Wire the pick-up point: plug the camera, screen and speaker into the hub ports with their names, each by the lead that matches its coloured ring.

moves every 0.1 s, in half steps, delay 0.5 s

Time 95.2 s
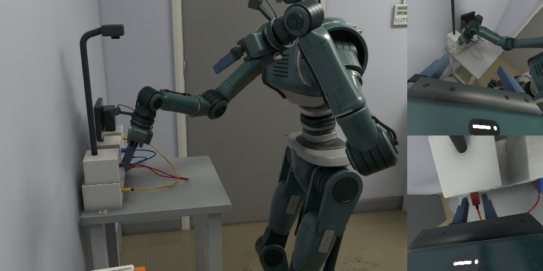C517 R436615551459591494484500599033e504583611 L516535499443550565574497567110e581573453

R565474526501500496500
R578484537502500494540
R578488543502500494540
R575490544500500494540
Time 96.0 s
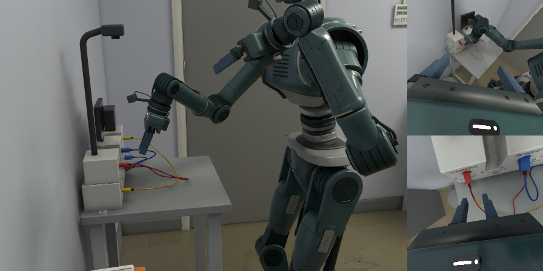C517 R451606557461592494484500599035e508589617 L516535499444550565574497567110e581573453

R510498508e487490519
hold
hold
hold
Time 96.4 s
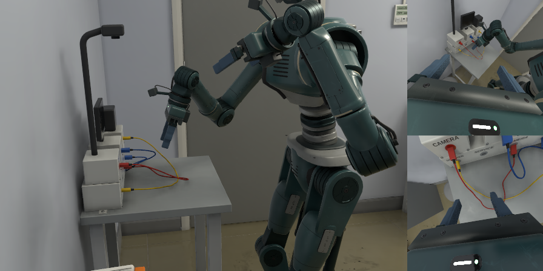C517 R466603566465593495485500599071e510593628 L516535499444550565574497567110e581573453

hold
hold
hold
hold
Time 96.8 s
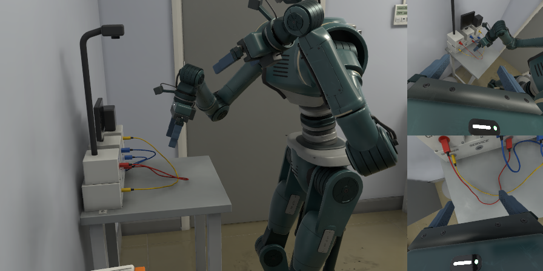C517 R470603569466594495485500599107e507591633 L516535499444550565574497567110e581573453

hold
hold
hold
hold
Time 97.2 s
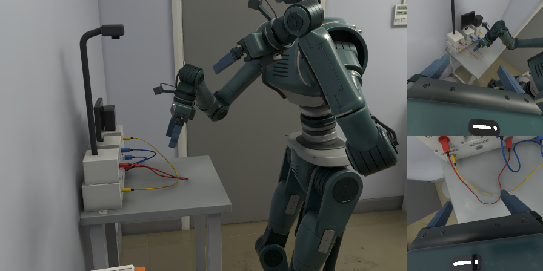C517 R470603569466594495485500599110e507591633 L516535499444550565574497567110e581573453

hold
hold
hold
hold
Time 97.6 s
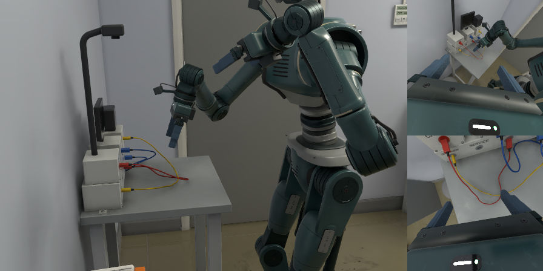C517 R470603569466594495485500599110e507591633 L516535499443550565574497567110e581573453

done
